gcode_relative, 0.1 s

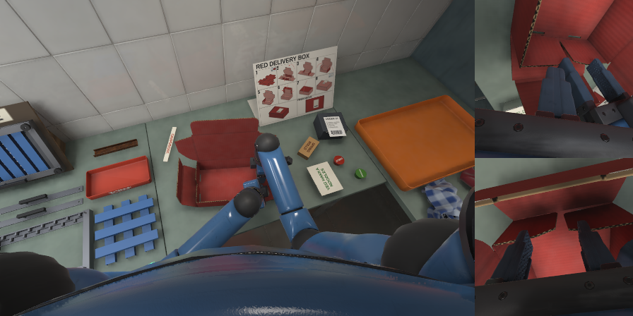R 462 -127 88, 2 0 -100, -100 2 -2, 59. L 386 -112 117, 51 -30 -81, 86 21 46, 0. Base. Head -5 61. Camera 92 -5 888, 49 -4 -87, -8 -100 0

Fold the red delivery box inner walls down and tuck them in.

T1 G91 G1 X0.0 Y0.0 Z0.0 A0.0 B0.0 C0.0 S60.0
T2 G91 G1 X3.3 Y25.5 Z10.0 A-3.4 B4.0 C5.5 S0.4
